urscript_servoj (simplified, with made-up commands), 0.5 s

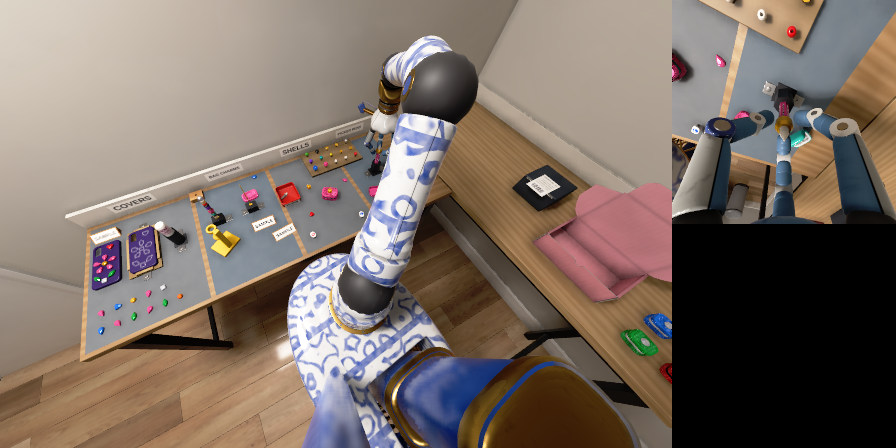R joints 60 32 23 88 -13 62 68, 427 -349 962, 0 0 -100, -21 -98 0, 27, tips 0 -22 146, 18 11 146, -19 10 147. Torso joints 504. Base. Camera -5 114 1511, 41 -27 -87, -55 -84 0
servoj([1.0409, 0.5662, 0.3992, 1.5294, -0.2353, 1.0902, 1.1914])
rq_move(207)
set_thumb([0.000, -0.022, 0.146])
set_index([0.018, 0.011, 0.146])
set_middle([-0.019, 0.010, 0.147])
set_torso([0.504])
set_base([0.000, 0.000, 0.0000])

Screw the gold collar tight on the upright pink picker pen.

servoj([1.2272, 0.6308, 0.6832, 1.5267, -0.4194, 1.1335, 0.1416])
rq_move(206)
set_index([0.019, 0.011, 0.146])
set_middle([-0.018, 0.010, 0.146])
